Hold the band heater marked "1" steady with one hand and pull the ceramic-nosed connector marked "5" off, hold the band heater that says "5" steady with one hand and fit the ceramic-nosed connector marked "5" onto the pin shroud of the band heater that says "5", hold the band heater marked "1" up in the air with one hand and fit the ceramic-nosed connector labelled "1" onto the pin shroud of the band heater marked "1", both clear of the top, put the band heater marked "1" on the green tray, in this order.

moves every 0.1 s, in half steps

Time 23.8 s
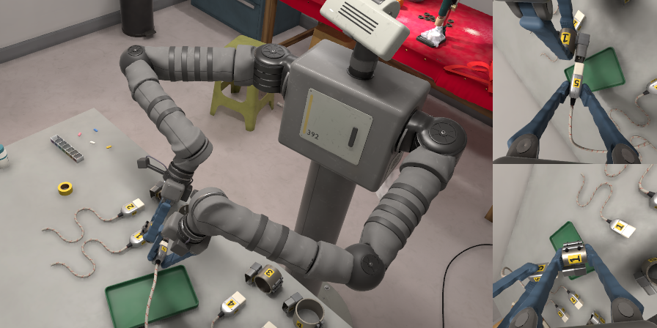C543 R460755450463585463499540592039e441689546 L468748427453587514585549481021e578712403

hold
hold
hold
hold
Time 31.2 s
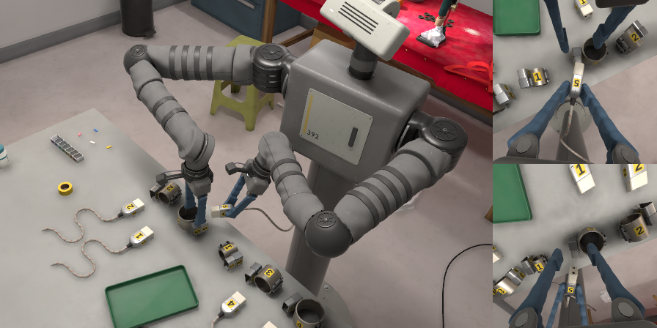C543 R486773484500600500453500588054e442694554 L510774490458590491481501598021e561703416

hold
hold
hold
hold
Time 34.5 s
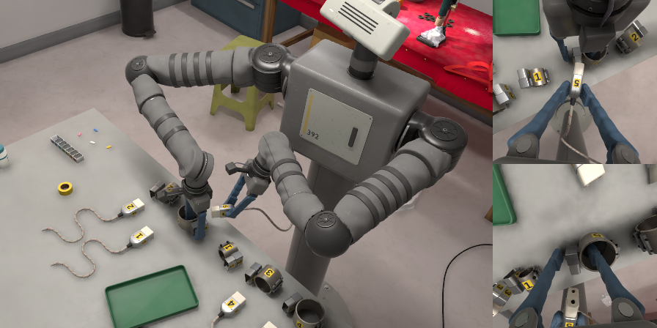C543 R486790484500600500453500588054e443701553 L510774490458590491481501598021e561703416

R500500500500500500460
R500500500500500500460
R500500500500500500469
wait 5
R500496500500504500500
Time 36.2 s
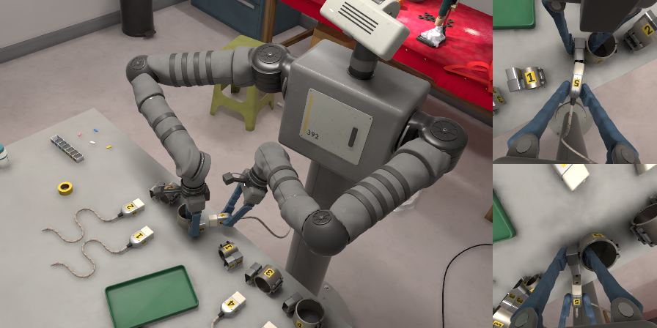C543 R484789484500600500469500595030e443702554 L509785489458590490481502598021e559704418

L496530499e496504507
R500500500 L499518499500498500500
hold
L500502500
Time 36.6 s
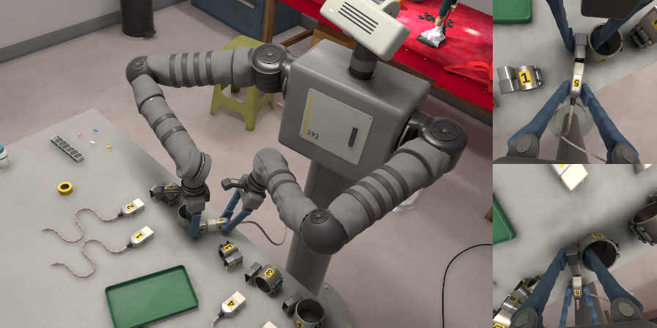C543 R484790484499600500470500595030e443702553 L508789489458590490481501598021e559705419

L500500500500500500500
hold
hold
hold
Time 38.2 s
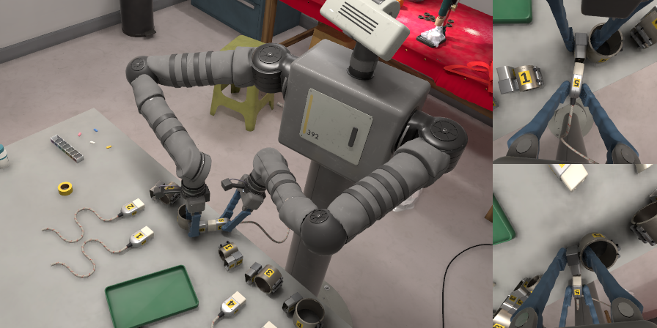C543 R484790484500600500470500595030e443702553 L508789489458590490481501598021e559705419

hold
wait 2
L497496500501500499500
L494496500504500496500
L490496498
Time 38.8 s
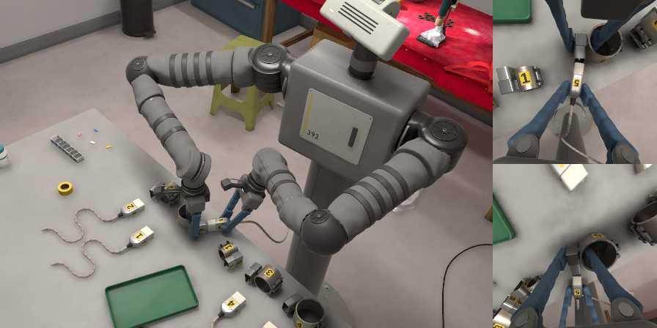C543 R484790484499600500470500595030e443702553 L508789489458590491481501598021e559705419

L486498497
L487498498
L492498497
L496496496
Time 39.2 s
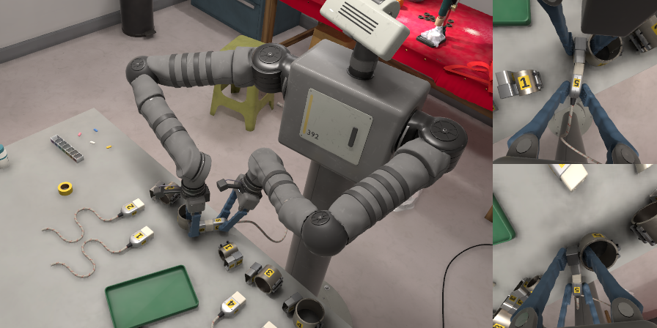C543 R484790484499600500470500595030e443702553 L506788489459591492481500598021e559705418

L497496494
L497494494
L496496496
L492498497499492504500
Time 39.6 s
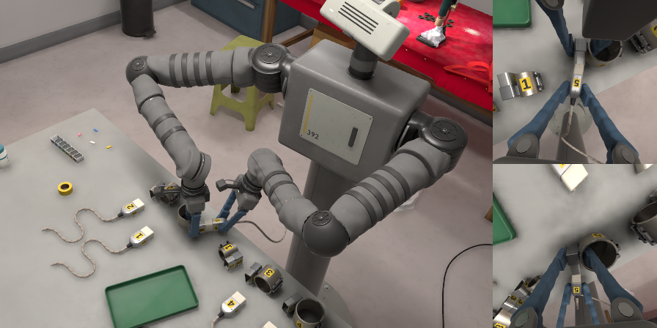C543 R484789484500600500470500595030e443702553 L506788488460591492481500598021e560705418

L486502503497484508500
L482504504497478511500e474492533
R504502504501498499500 L476506504497476511500e467478540
R507502504 L476502498498482510500e473476529
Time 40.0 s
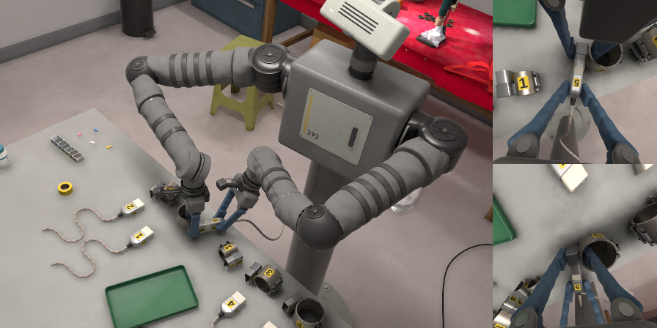C543 R484790484499600500470499595030e443702553 L503789489456589486472501596021e556704422

R511502506 L477498494
R515502507501498496500 L478496491500496506500
R515502510 L479494490499498504500
R520504512503498494500 L476492487498498507500
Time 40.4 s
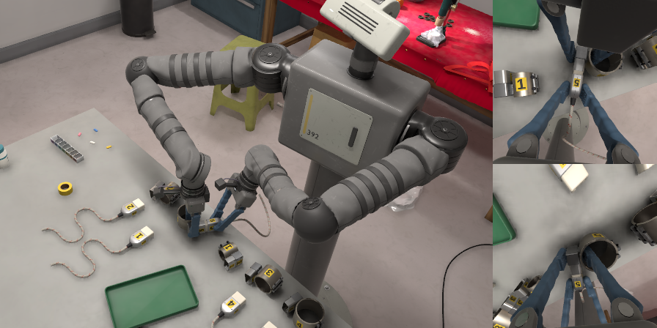C543 R484790484500600501470499595030e443702553 L501789488456588484468501595021e554702424

R525504515503498494500 L473492484
R527506516 L473492484
R528506518 L473494487498498507500
R528506518504498493500 L473496487
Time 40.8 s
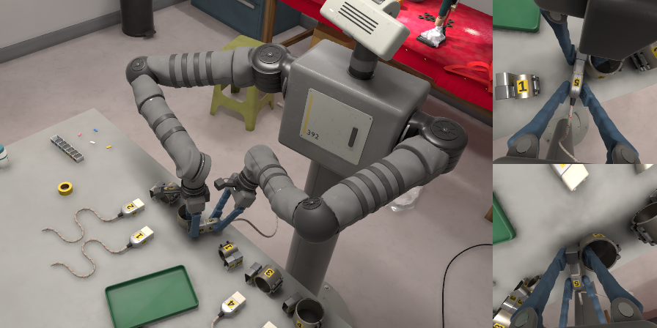C543 R484790484500600500470500595031e443702553 L501788488455588484468500595021e554701424

R527506516504496493500 L476498487
L479498487
R521506513
R513504510503500497500 L485502493499496501500
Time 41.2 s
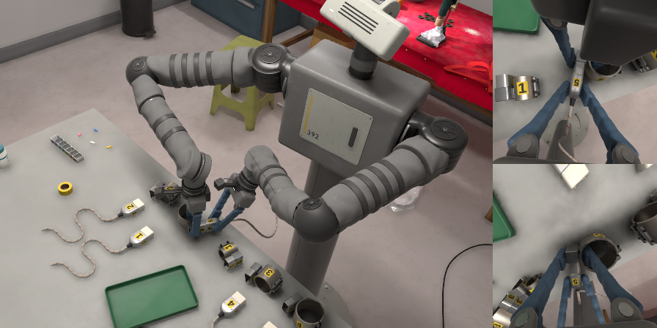C543 R485790484500600501469499595031e443702553 L500788487454587484468500595021e555701424

R504502504501502499500 L490504498500498500500
R496500499499504501500 L494508503501498499500
R492498494 L501510507501498496500
R492498494
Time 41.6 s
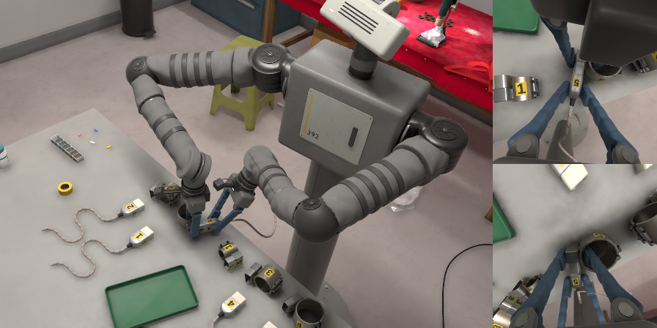C543 R484790484499600501469499595031e443702553 L500788488454587484468500595021e555702424

hold
R494496494499504501500 L506504506
Re499492499
hold
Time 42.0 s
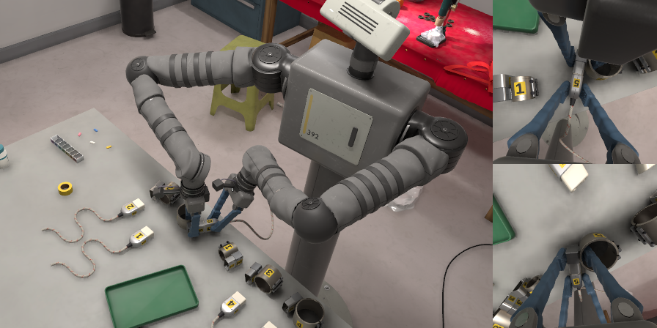C543 R484790484500600500469499595031e443702553 L499789488455588484467501594021e554702424

hold
hold
hold
hold
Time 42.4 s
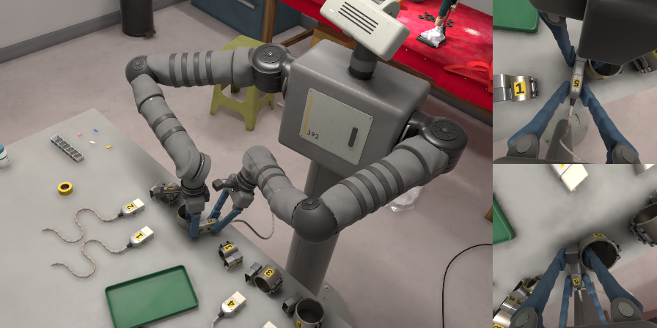C543 R484790484500600500470500595031e443701553 L499789488455588484467501594021e554702424

hold
hold
hold
hold
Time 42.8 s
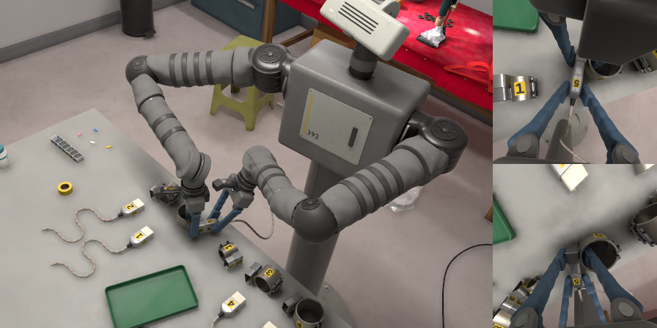C543 R484790484500600500470500595031e443701553 L499789488455588484467501594021e554702424

hold
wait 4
R497498497 L503500503
R500500500500500500515 L500500500500500500515
hold
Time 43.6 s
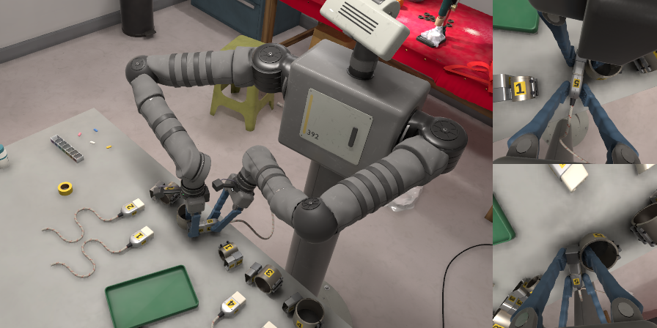C543 R484790484500600500469500595031e443701553 L499789488455588484467501594021e554702424

hold
hold
hold
hold
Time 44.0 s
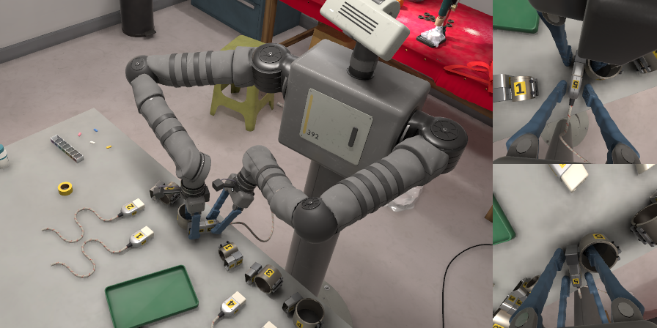C543 R484790484500600500469500595046e443701553 L499789488455588484467501594036e554702425

R500498500 L501498501
R500486500 L506488503
R500470500 L511474503
R496446499500496500500 L520456506500506500500
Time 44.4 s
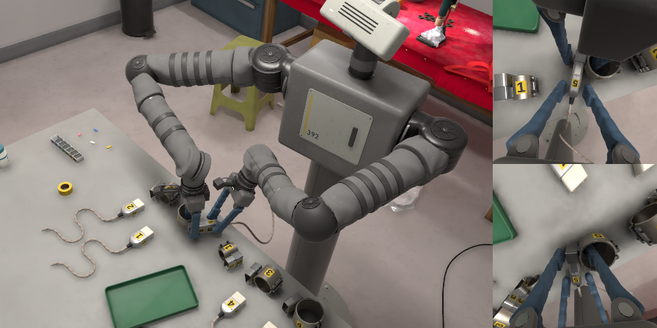C543 R484788484499600500470500595046e443701553 L500787488455588484467501594036e554701424

R485430495501492499517 L525444506499512499522
R454432486503480494500 L528444498499524496500
R421444476506468492500 L526452489499534496500
R400466471509460489500 L522466476499544496500
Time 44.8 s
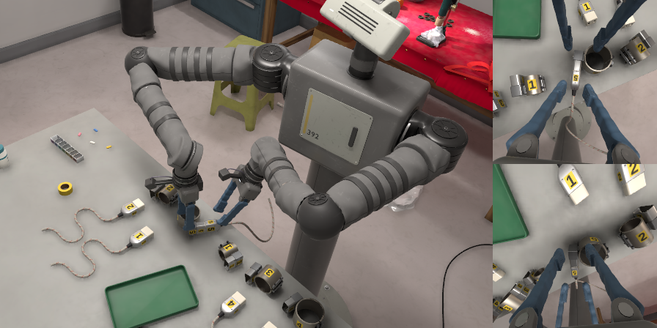C543 R478777482501600502461499592046e443695556 L504779488454588488478502598036e556694420

R395484468510454487500 L518476472499548493500
R392496468507454487500 L515484469499548493500e549466439
R393500467507454487500 L512488466499548493500
R396502470504460490500 L512494466500548494500
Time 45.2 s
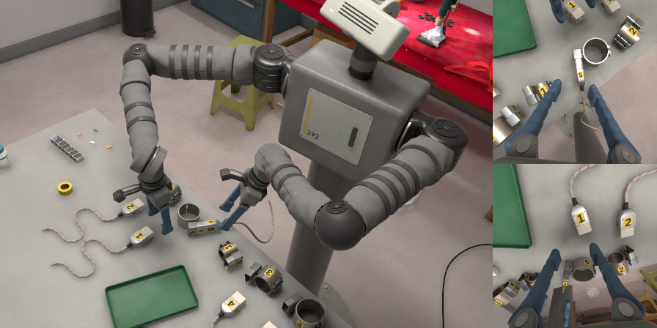C543 R460776477508599508439499579063e442692553 L507775483456590500505503600058e564688410

R407502473504466493500 L511496468500548494500
R427502479504476496500 L511498468500548494500
R448500483503486497500 L509498469499550493500
R469500491 L509498466497550494500
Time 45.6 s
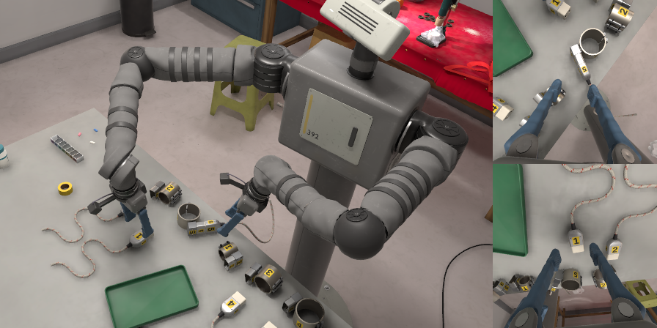C543 R447776473511599512427500568063e442691547 L509775478461591511533503595058e571685402

R485500495500496500500 L508498468499548496500
L509500466500548494500
L509500463500548494500
R500500500 L511500462499548493500
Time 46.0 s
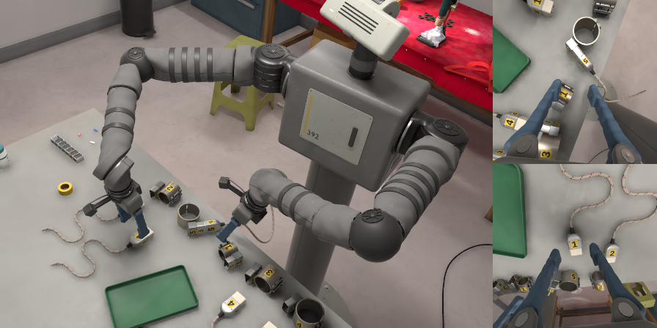C543 R445776473511599512426500567063e442691546 L510775472468593520557502582058e577680398

L509500461499548493500
L509500461499542496500e517474492
L509500463499536496500
L506500469500528497500
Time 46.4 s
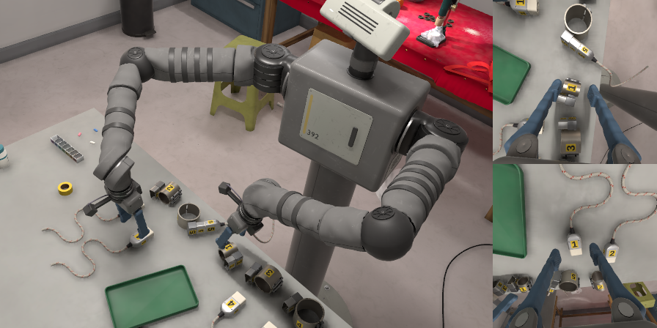C543 R445776473510599512426500567063e442691546 L512775466476594526576501565058e580676396

L506500477500520497500
L505500485
L503500492
hold
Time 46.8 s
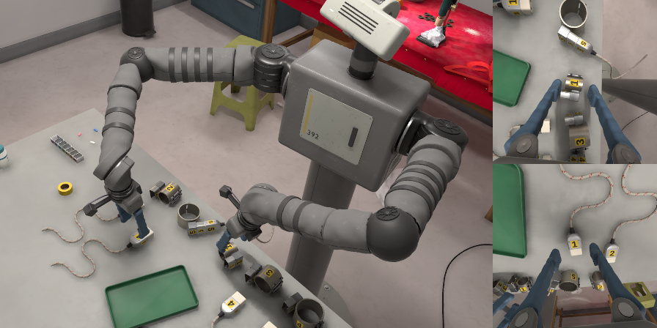C543 R445776473510599512426500567063e442691546 L513775463480594528581500558058e582675396

hold
hold
R501514501 L499512501
R501528501 L496528504
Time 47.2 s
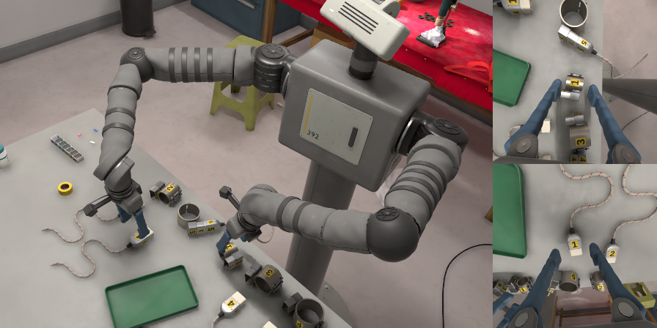C543 R445777473510599512426500567063e442691546 L513776463480594528581500558058e582675396

R503550503 L494550508
R504566504e502522493 L493564510
R504566504499500501500 L496566510
R503558503 L496558507
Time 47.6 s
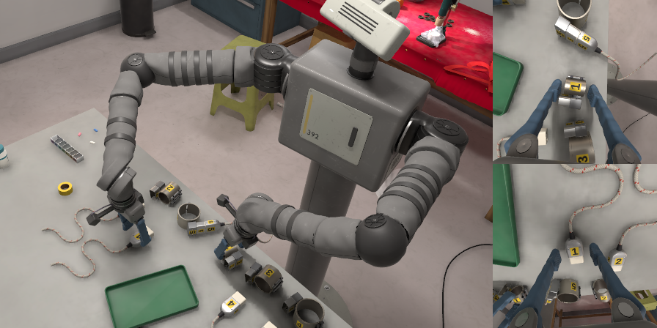C543 R446787473510599512426499567063e442694545 L512785464480594528581500558058e579682397

R501544501 L496544507
R501534501 L496532504
R501520501 L499520504
hold
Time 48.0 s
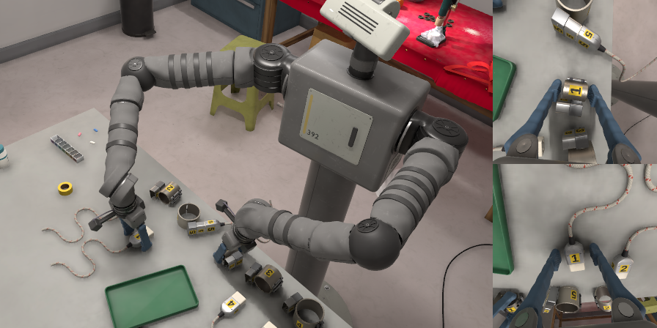C543 R446792474510599512426499567063e442697544 L511791465480594528581500558058e577686398

hold
R500500500500500500460 L499500499500502500460
R500500500500500500460 L500500500500502500460
R500500500500500500460 L500500500500500500460
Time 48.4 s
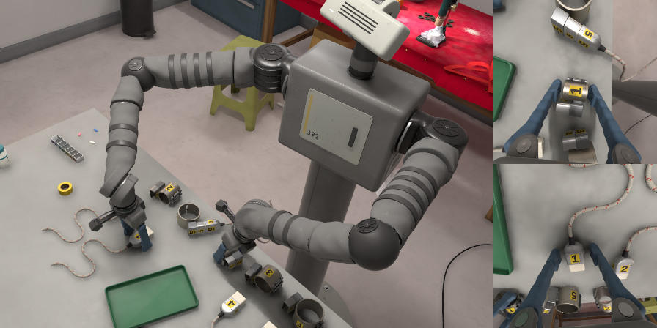C543 R446792474510599512426499567063e442697544 L511791465480594528582500558057e577687398

L500500500
L500500500500500500460
R500500500500500500460 L501502499500500500490
R500500500500500500490 L500502500500500500490
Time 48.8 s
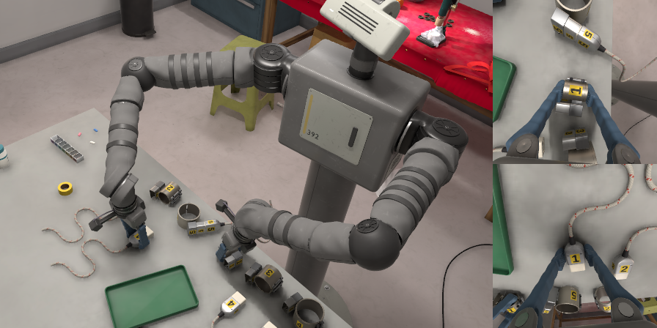C543 R446792474510599512426499567039e442697544 L511791465480594528581500558038e577687398

R500500500500500500490 L500502500500500500490
R500500500500500500490
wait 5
R500484500 L500486500
R500464500 L499470499
R500432500 L493440496503502509500
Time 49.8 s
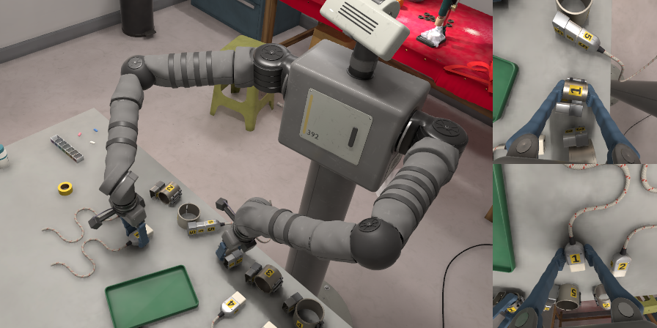C543 R446789474510599511426500567039e442696545 L511788465479594528581500558038e577686398

R501404499499500499500 L489418494508502517500
R504384487490498496500 L480410488514504529500
R515376475480496491500 L472414485518506536500
R526382452471494487500 L466424482519506540500
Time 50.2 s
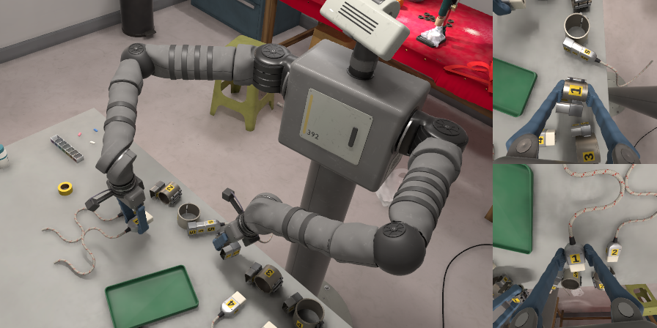C543 R447770471512599505425506566039e442690549 L507774463466587535582509556038e586681393

R538394433464494482500 L465432481520506541500
R545414417459492481500 L465436481522506543500e577532468
R551428409458492479500 L465438478522506543500
R554440406457492481500 L465440478522506543500
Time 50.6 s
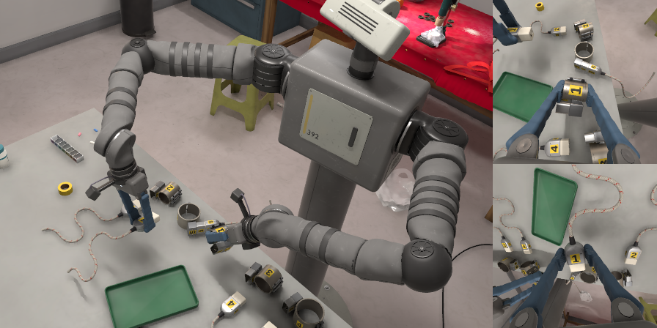C543 R455756458523596484424528559039e442688552 L502764460449572547581522555038e599686387

R553444405457492481500 L464438477520506544500
R556444402455492479500 L462438475520506544500
R556444399455492479500e500516486 L462436475519504543500
R560442398457492481500 L464440474516504537500
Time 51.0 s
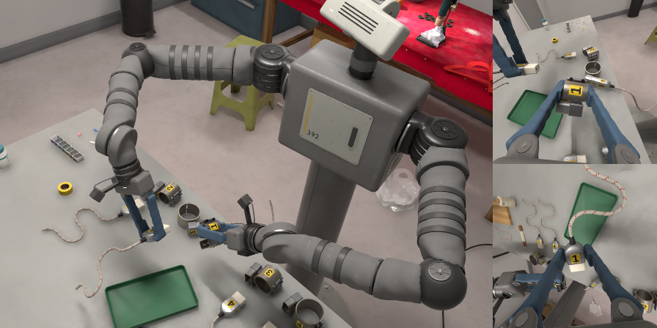C543 R464747442534587463426549546039e442690550 L496753457435552556576534556038e609696384

R564444402459494484500 L466444477514504531500
R568458423468494487500 L474452478512502524500
R569476453476496490500 L479462484508502517500
R557496484485498493500 L487476490
